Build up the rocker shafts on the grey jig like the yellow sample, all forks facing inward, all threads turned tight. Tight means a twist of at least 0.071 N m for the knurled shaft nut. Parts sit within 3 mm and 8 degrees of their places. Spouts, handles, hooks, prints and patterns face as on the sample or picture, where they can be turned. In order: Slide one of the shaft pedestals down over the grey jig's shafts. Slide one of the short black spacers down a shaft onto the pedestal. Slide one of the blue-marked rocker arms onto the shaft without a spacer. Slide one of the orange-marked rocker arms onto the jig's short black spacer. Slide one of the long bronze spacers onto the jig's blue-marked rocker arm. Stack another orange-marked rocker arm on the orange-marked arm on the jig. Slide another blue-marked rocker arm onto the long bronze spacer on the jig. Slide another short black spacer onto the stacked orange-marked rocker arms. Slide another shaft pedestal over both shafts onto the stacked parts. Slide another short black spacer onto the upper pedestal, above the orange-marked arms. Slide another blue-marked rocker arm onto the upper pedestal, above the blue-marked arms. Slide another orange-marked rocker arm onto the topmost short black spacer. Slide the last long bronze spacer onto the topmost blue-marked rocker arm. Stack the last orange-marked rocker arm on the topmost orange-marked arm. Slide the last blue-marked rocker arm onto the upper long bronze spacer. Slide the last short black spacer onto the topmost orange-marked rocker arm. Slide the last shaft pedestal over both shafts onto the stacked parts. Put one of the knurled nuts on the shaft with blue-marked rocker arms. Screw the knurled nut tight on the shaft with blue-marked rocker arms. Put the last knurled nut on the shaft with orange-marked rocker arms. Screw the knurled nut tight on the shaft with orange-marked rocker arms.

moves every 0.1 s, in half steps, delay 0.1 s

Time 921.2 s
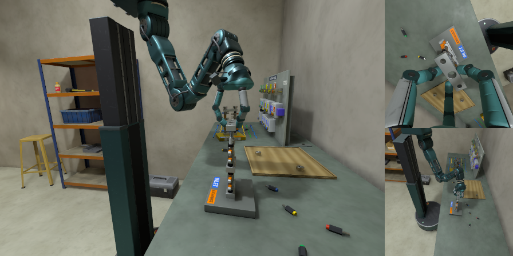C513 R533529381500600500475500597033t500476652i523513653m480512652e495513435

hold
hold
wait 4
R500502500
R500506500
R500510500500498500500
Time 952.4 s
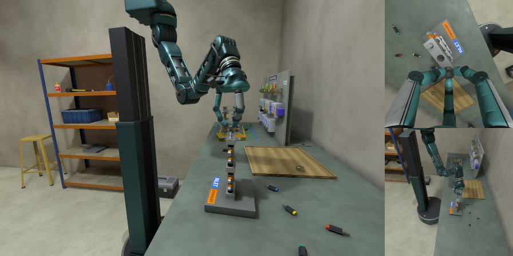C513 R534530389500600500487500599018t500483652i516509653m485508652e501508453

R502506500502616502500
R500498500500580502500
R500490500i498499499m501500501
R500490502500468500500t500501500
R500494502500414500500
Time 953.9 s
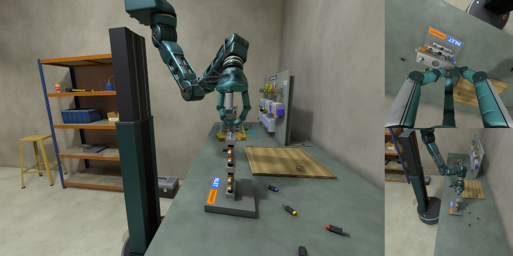C513 R534530390501600500547499588016t500484652i514508652m486508652e506504450

R500492500500470502500
R500494502500416500500
R498498502500388500500m501500499
R498500500498386500500i499500499
R498508500498422500500
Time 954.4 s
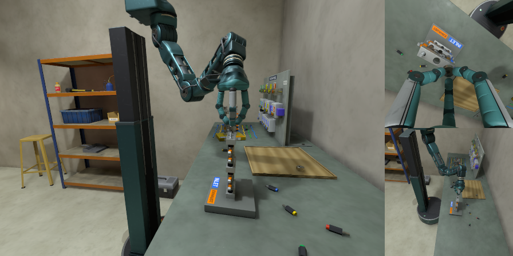C513 R534528390500600501510499599018t500483653i515509653m485509653e503506452

R498516498500472500500
R500514500502534500500
R500508500502588500500
R502508500500614500500
R500508500500616502500
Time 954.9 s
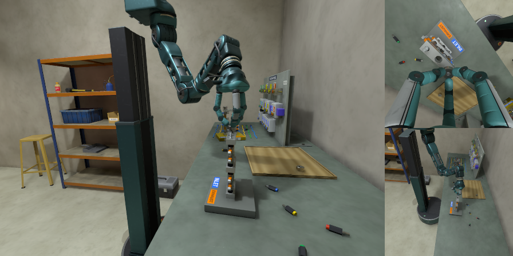C513 R534530390500600501506499600016t500483652i514508652m486508652e502507452

R500500500500582502500
R500492500
R500490500502470500500m500500501
R498494500502414500500t500501500
R498498502500388500500
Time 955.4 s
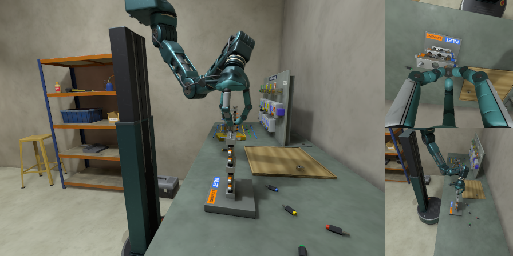C513 R534529389500600501550499587017t500483653i514508652m486508652e507503450

R498500502498386500500
R498508500498422500500
R500516498m500500499
R502514500500534500500
R500510502502588500500t500499500
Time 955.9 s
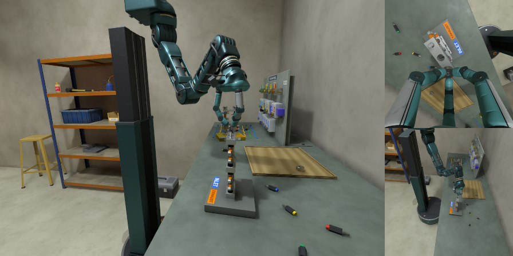C513 R534529389500600500476500597016t500485652i514508652m486508653e500508453

R502510500502614500500t500498500
R502508500502618500500t500498501
R500500500500582502500
R500492500500532502500m500500501
R500490500500470502500t500498501
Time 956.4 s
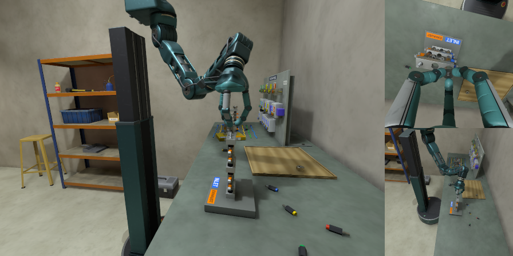C513 R534529389501600500558500581016t500484652i514508652m485508652e508502450

R500494500502416500500t500499500
R498498502500388500500t500501500
R498500502498386500500t500501500
R498508500498422500500
R500516498500472500500
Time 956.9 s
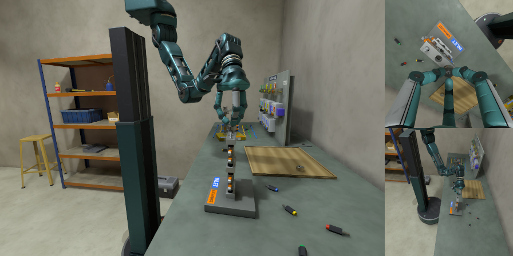C513 R534528390500600500489500599017t500483653i514508652m485508653e501507452

R502514500502534500500
R500510502502586500500
R500510500502614500500
R500508500500618502500
R500500500500582502500i500500501
